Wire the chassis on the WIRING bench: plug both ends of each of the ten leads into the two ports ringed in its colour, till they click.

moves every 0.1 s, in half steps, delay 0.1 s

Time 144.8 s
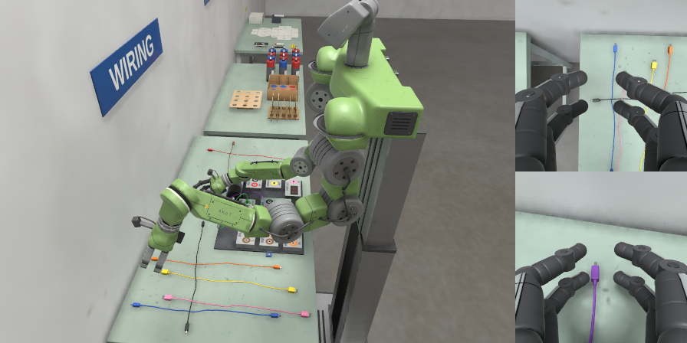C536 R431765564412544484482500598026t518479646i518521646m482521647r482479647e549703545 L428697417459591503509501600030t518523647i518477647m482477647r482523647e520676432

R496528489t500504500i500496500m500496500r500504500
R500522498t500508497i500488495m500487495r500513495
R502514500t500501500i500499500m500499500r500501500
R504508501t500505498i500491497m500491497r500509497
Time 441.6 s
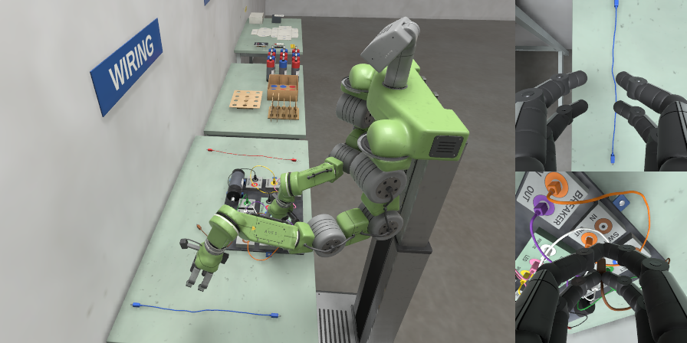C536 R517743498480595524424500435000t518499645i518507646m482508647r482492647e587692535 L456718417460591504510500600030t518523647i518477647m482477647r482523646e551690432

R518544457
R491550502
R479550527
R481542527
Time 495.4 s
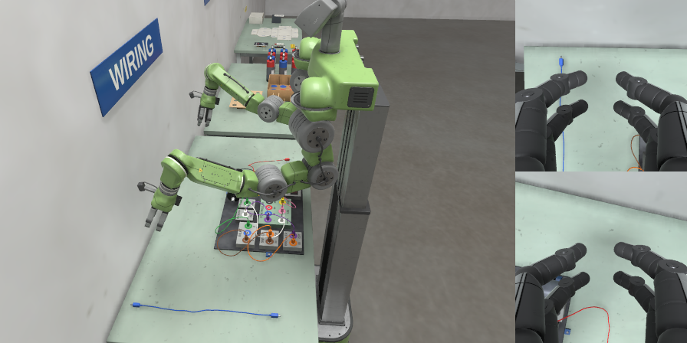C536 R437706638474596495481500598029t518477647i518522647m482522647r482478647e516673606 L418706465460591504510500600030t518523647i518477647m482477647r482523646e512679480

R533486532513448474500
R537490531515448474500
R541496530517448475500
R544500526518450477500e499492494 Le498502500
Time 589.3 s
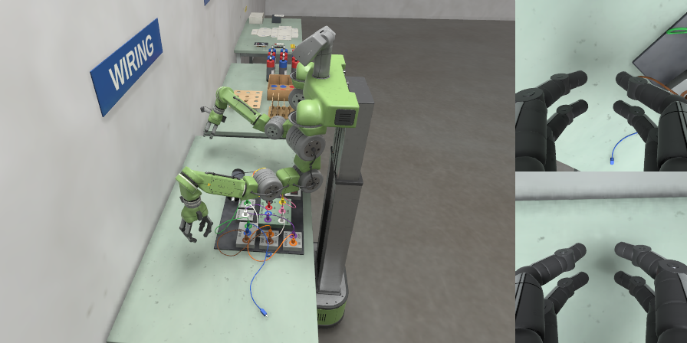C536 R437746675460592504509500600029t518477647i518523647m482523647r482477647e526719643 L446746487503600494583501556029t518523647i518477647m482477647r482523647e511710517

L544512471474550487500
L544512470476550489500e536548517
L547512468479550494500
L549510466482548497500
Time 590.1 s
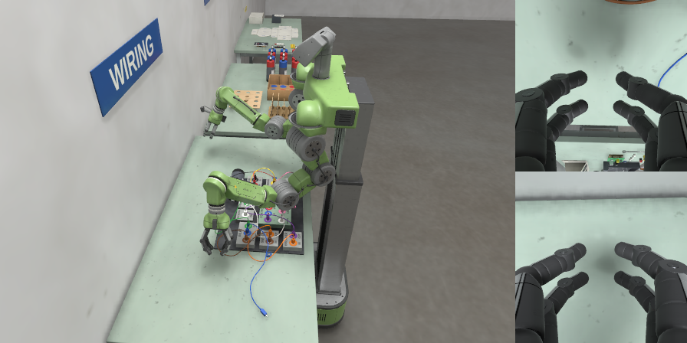C536 R437746675460592504509500600029t518477647i518523647m482523647r482477647e526719643 L465752472495594465599500488030t518523647i518477647m482477647r482523647e528728523

L556510451504548499500
L561514446507550495500
L566514439509554494500
L569514433512556492500
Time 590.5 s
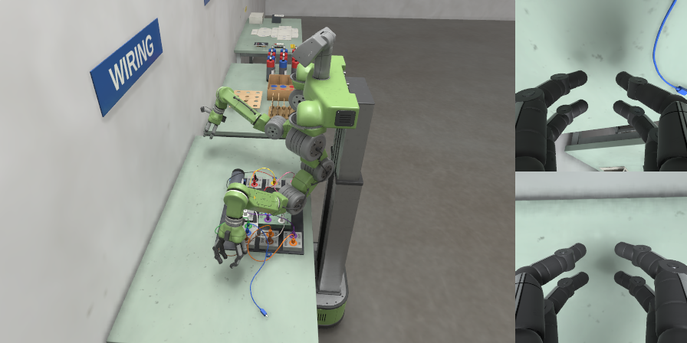C536 R437746675460592504509500600029t518477647i518523647m482523647r482477647e526719643 L477754461485595473588500453030t518523647i518477647m482477647r482523647e536734522

L567514433514554488500
Re500502500 L563514434515552483500e491468451
L551512442516546479500
L543508453517540477500
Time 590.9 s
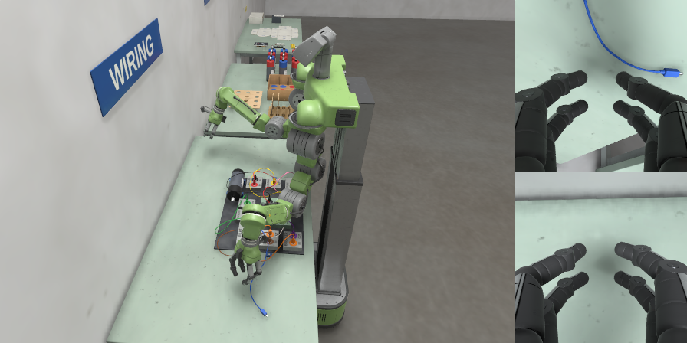C536 R437746675460592504509500600029t518477647i518523647m482523647r482477647e526719643 L491757448487599490564500423030t518523647i518477647m482477647r482523647e536731514

L534506461515534472500
L527504466514530470500
L524504470514530468500
L524504470515530462500
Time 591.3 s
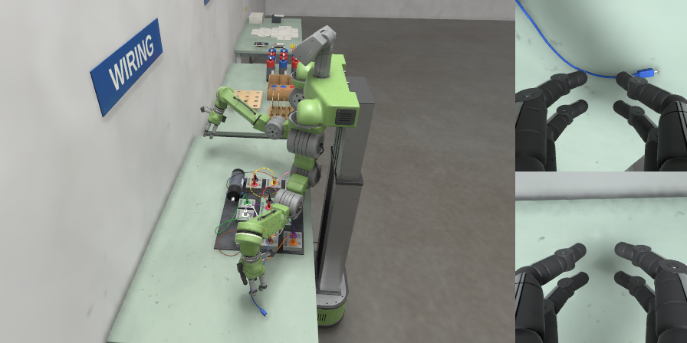C536 R437746675460592504509500600029t518477647i518523647m482523647r482477647e526719643 L498759439507600503542500409030t518523647i518477647m482477647r482523647e531722502

L522504469514530458500
L518504471513530454500
L515504472509530451500
L515504476507530448500
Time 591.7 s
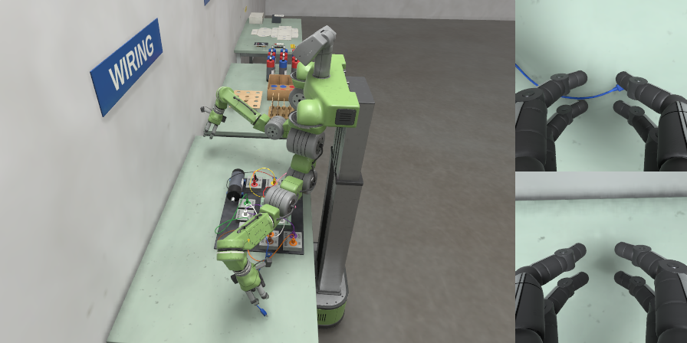C536 R437746675460592504509500600029t518477647i518523647m482523647r482477647e526719643 L503760433539592509521501402030t518523647i518477647m482477647r482523647e522711492

L512506478504526448500
L512508480502524447500
L511510482500524447500
L510512481498524447500
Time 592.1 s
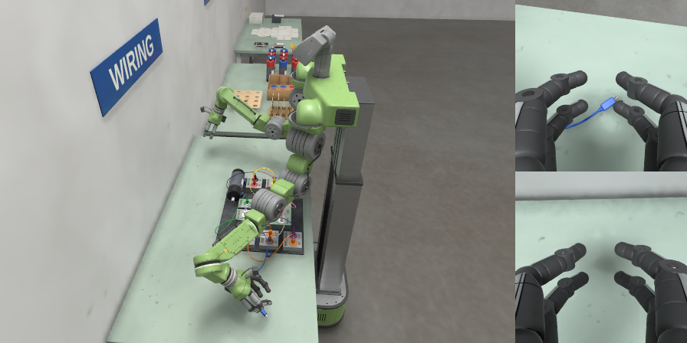C536 R437746675460592504509500600029t518477647i518523647m482523647r482477647e526719643 L507761427572570502502501400030t518523647i518477647m482477647r482523647e511709486

L509514483496522446500
L511512486493522448500
L508510491493516460500
L505506497494510477500
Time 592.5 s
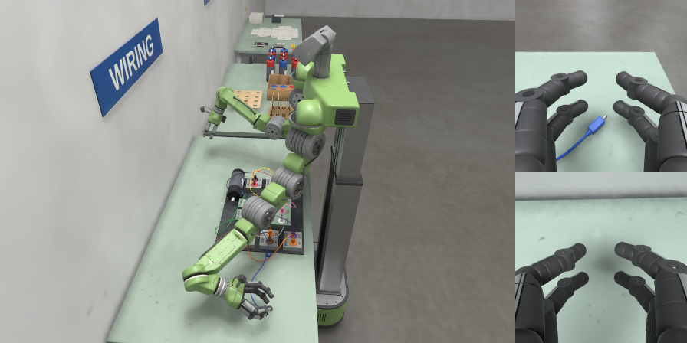C536 R437746675460592504509500600029t518477647i518523647m482523647r482477647e526719643 L509762423592538488487501401030t518523647i518477647m482477647r482523647e503716484

L504502501496506491500
hold
hold
L502500502500500500500
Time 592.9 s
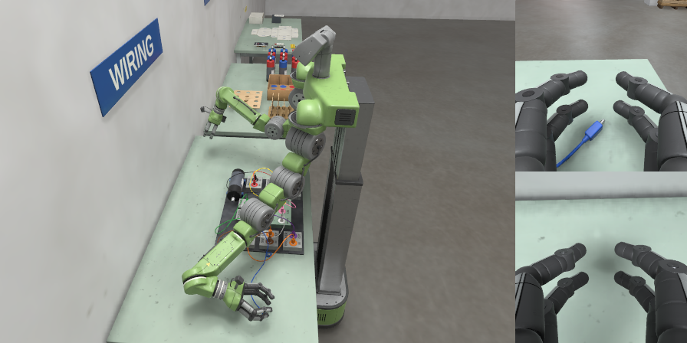C536 R437746675460592504509500600029t518477647i518523647m482523647r482477647e526719643 L509763422594531484483500401030t518523647i518477647m482477647r482523647e502719485

hold
hold
hold
hold
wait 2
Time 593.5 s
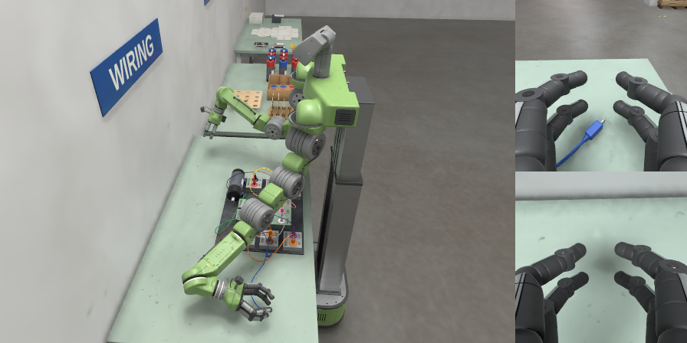C536 R437746675460592504509500600029t518477647i518523647m482523647r482477647e526719643 L509763422594531484483500401030t518523647i518477647m482477647r482523647e501719485

hold
R502496502 L502494502
R502484502e500482500 L502482502e498482500
R504468503e498466502 L504466503e496464497
R504452501e500452500 L504452503e498450500
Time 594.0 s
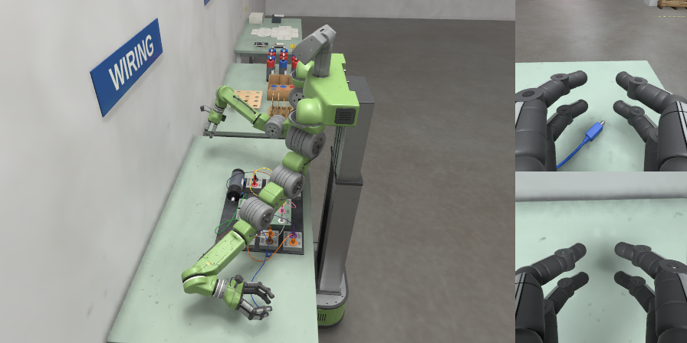C536 R436743675460592504509500600029t518477647i518523647m482523647r482477647e526718643 L509760422594531484483500401030t518523647i518477647m482477647r482523647e501717485

R504444501e498448500 L504444503e500448500
R502440500e496446501 L502440502e500446500
R502446502e496448501 L502444502e498448500
R502452502e498452502 L502450502e498450500
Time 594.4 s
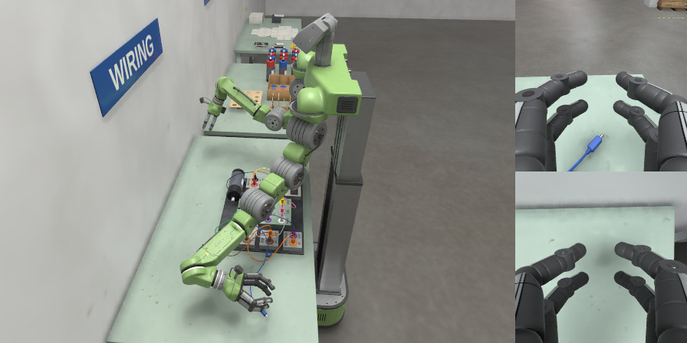C536 R437731675460591504509500600029t518477647i518523647m482523647r482477647e526707643 L509749423594531484483500401030t518523647i518477647m482477647r482523647e502707485

R502458502e498456500 L502456502e498454498
R502466502e500462500 L504464501e496458497
R504482501e500478500 L504480501e496474497
Re502490500
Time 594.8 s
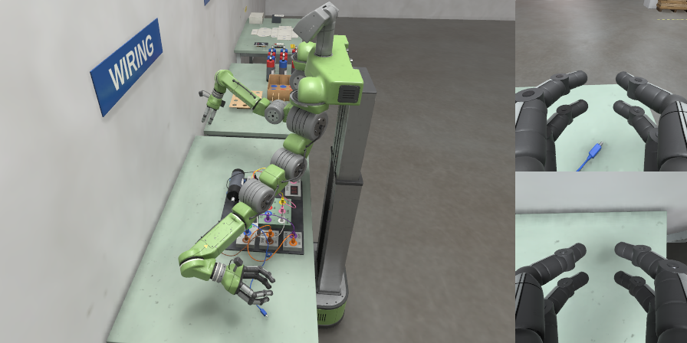C536 R437723675460592504509500600029t518477647i518523647m482523647r482477647e526697643 L509740422594531484483500401030t518523647i518477647m482477647r482523647e502697485

hold
hold
L502498502
R502498502
B495503500
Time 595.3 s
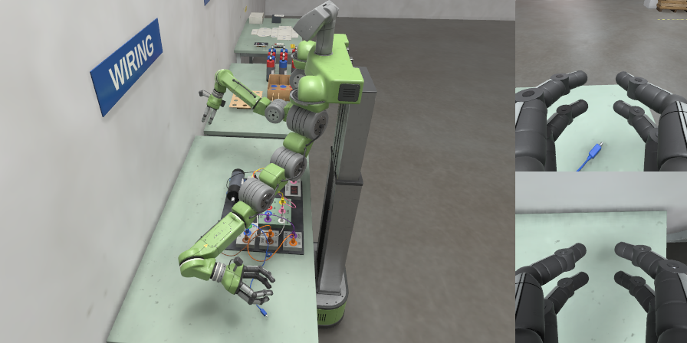C536 R437723675460592504509500600029t518477647i518523647m482523647r482477647e526696643 L509741423594531484483500401030t518523647i518477647m482477647r482523647e501696485

B484509500
B470515500
B458521500
B451524500
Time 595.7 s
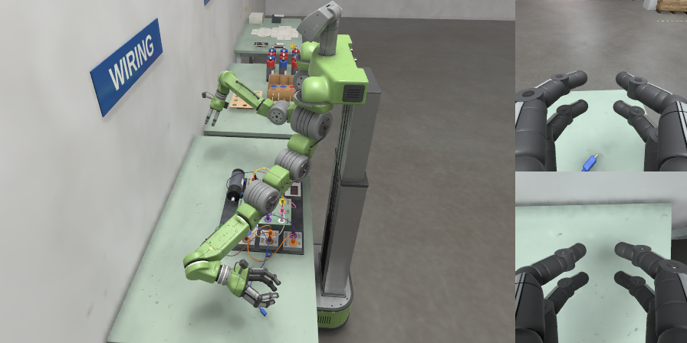C536 R443724671461592503509500600029t518477647i518523647m482523647r482477647e533696639 L516740418594530484483500401030t518523647i518477647m482477647r482523647e508696481

B449525500
B452524500
B460520500
B472514500
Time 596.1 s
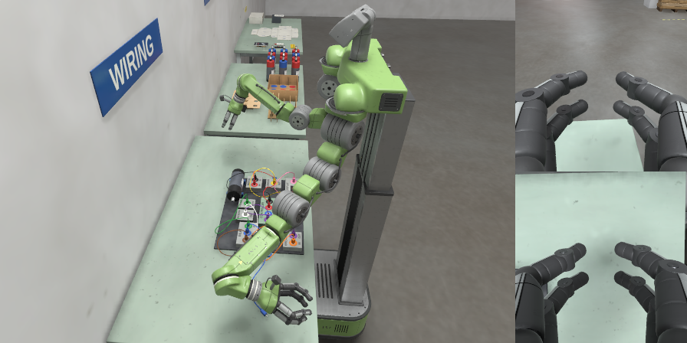C536 R466722656459591504509500600029t518477647i518523647m482523647r482477647e553696627 L539741404594531484484500401030t518523647i518477647m482477647r482523647e528696469

B487507500
hold
hold
hold
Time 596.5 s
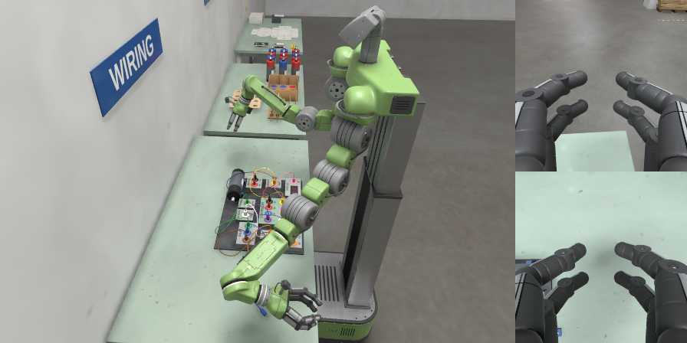C536 R470723654460591504509500600029t518477647i518523647m482523647r482477647e559696622 L543740402594531484483500401030t518523647i518477647m482477647r482523647e535695464

hold
hold
hold
hold
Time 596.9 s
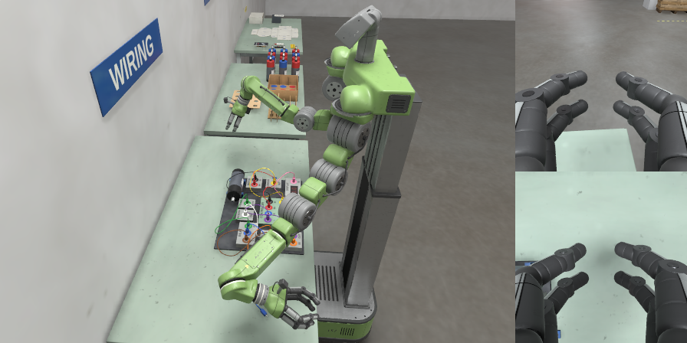C536 R470723654460591504509500600029t518477647i518523647m482523647r482477647e559696622 L542741402594531484483500401030t518523647i518477647m482477647r482523647e534696464

hold
hold
L485490516500510500500
Re500502500 L468486529500522500500e507520550
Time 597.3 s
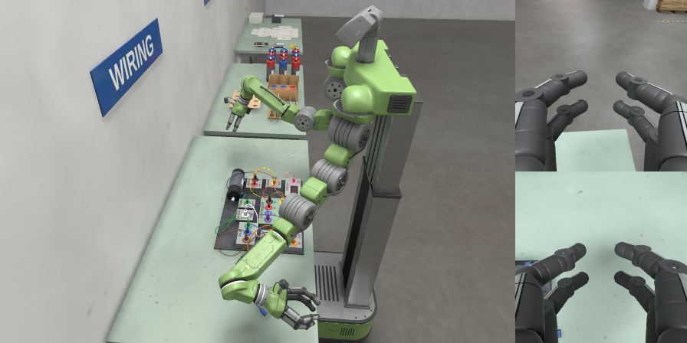C536 R469723654460592504509500600029t518477647i518523647m482523647r482477647e559696622 L542740402594531484483500401030t518523647i518477647m482477647r482523647e534696464

L447496547500534500500
L428510562500542500500
L421530567500544500500
L421542563498542500500
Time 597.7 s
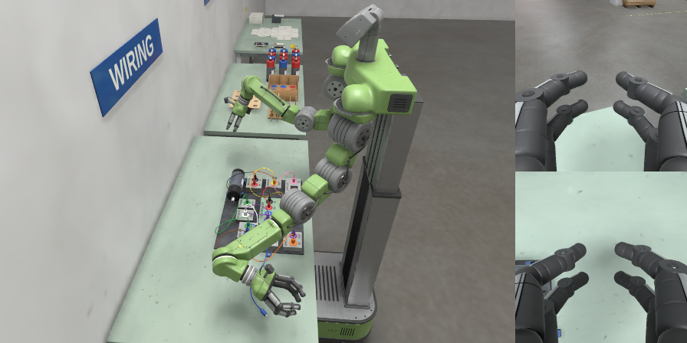C536 R470723654460592504509500600029t518477647i518523647m482523647r482477647e559696622 L528741412586531459457500410030t518523647i518477647m482477647r482523647e536703478

L424554559500540500500
L427560556500538500500
L433564553500536500500
L438564550500536500500
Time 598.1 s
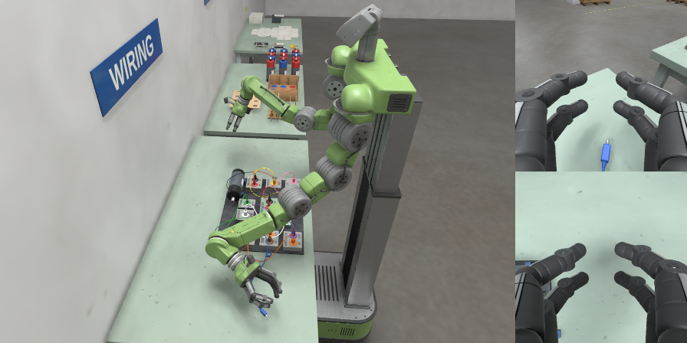C536 R470723654460592504509500600029t518477647i518523647m482523647r482477647e559696622 L511753424571530436433500426030t518523647i518477647m482477647r482523647e535709491

L455550536500526500500
L476530522502516502500
L490514508502508502500
hold
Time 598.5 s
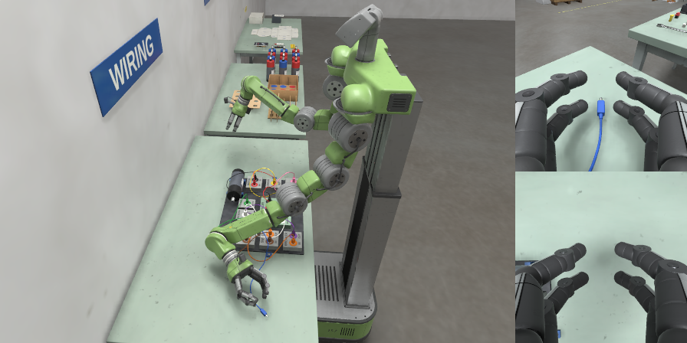C536 R470723654460592504509500600029t518477647i518523647m482523647r482477647e559696622 L502762430559530425421500438030t518523647i518477647m482477647r482523647e533711497

hold
hold
L509516494500498500500t500497500i500503500m500503500r500497500
L512534488t500495500i500505500m500505500r500495500
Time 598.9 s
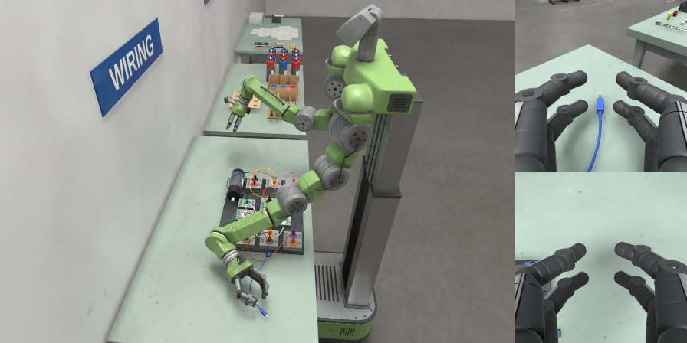C536 R470723654460592504509500600029t518477647i518523647m482523647r482477647e559696622 L502763430558531425421500439029t518523647i518477647m482477647r482523647e533711497

L510536490t500495500i500505500m500505500r500495500
L505530495t500498500i500502500m500502500r500498500
L502522498t500491497i500513496m500513496r500487496
L502514500t500498500i500502500m500502500r500498500
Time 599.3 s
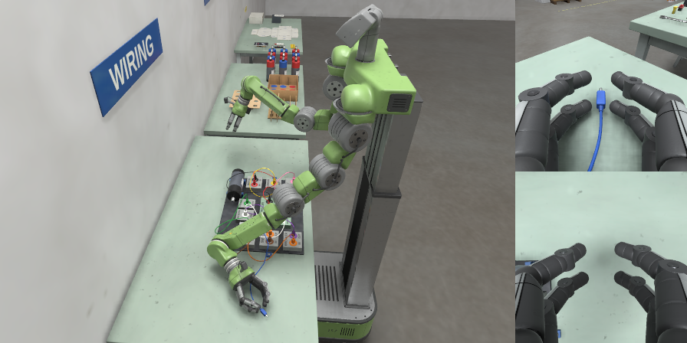C536 R470723654460592504509500600029t518477647i518523647m482523647r482477647e559696622 L504771428559530425422500438019t518518647i518482647m482482647r482518647e530711495

L504506501t500493498i500510497m500510497r500490497
Lt500503502i500496502m500496502r500504502
Lt500503501m500495502r500505502
Lm500493502r500507502
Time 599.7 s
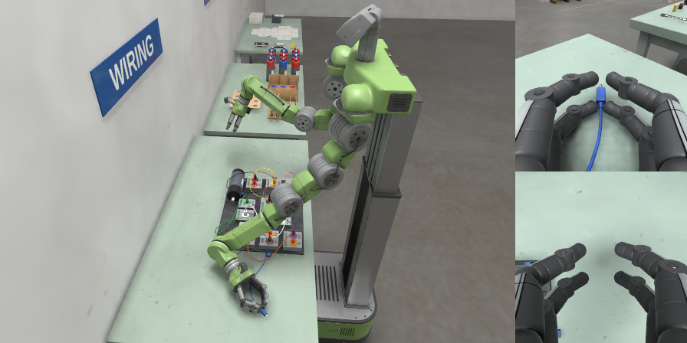C536 R470723654460592504509500600029t518477647i518523647m482523647r482477647e559696622 L504772428559530425421500438010t518513646i518488646m482488645r482512645e528710494

Lm500494501r500506501
L502500500i500499500m500495501r500505501
Lt500497500i500503500m500500501r500499501
Lt500495500i500505500m500504500r500496500
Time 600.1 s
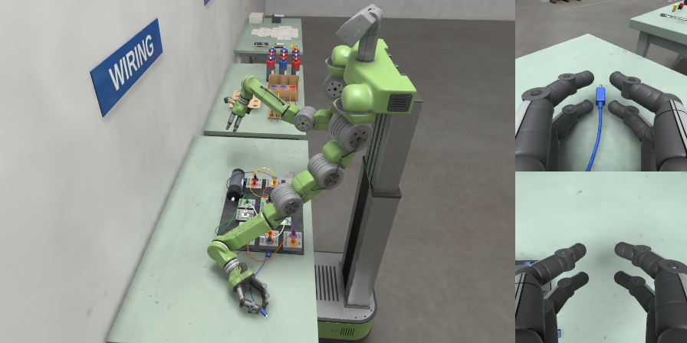C536 R470723654460592504509500600029t518477647i518523647m482523647r482477647e559696622 L503771428559530425421500438016t518516647i518484647m482483646r482517647e528710494

L504498501t500495500i500505500r500495500
Lt500495500i500506500m500506500r500494500
Lt500495500i500506500m500505500r500494500
Lt500495500i500506500m500505500r500494500
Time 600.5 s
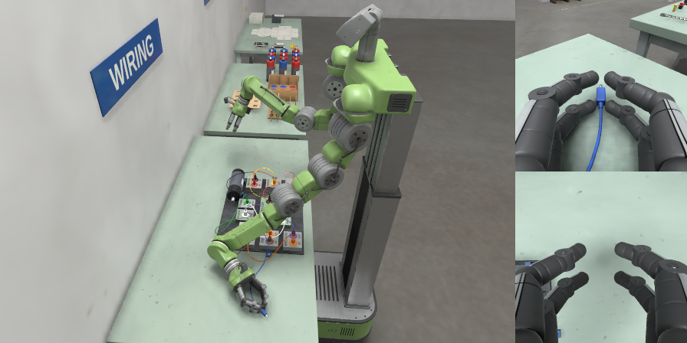C536 R470723654460592504509500600029t518477647i518523647m482523647r482477647e559696622 L504771428559531425421500438005t518510647i518490647m482487647r482512647e529710495

Lt500495500m500506500r500494500
Lm500503500r500498500
Lt500495498i500508497m500507497r500492497
Lt500482490i500528484m500527485r500472484
Lt500469478i500545464m500544466r500455465
Lt500461468i500552447m500552450r500448448
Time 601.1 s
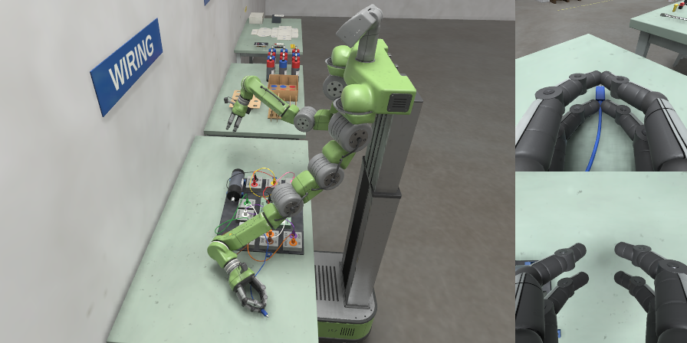C536 R470723654460592504509500600029t518477647i518523647m482523647r482477647e559696622 L504771428559531425422500438000t518505646i518495647m482492647r482507647e529710495

L502496500
L502490500t500463469
L502478500
L504464501
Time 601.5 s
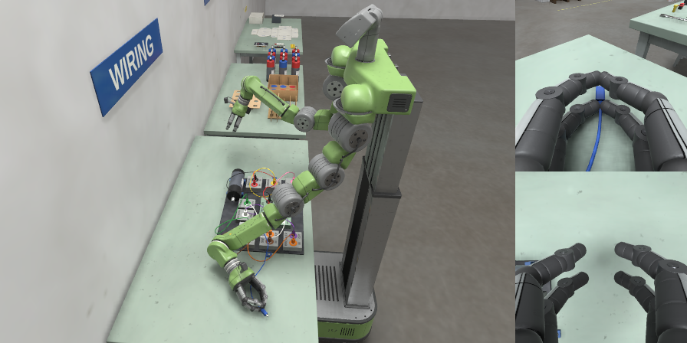C536 R470723654460592504509500600029t518477647i518523647m482523647r482477647e559696622 L503770428559531425422500438000t518503645i518495647m482492647r482507647e529711495

L495454505504498503500t500464470i500552448
L470454519509492508500
L446452537516488515500
L433446555523484520500
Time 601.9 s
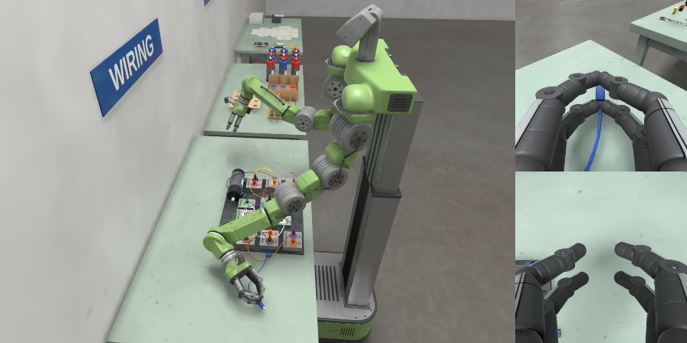C536 R470723654460592504509500600029t518477647i518523647m482523647r482477647e559696622 L499762431560537429424500435000t518503645i518495647m482492647r482507647e531710496

L432442571528480525500
L440438584529478530500
L452442595531476532500
L462446605530474534500
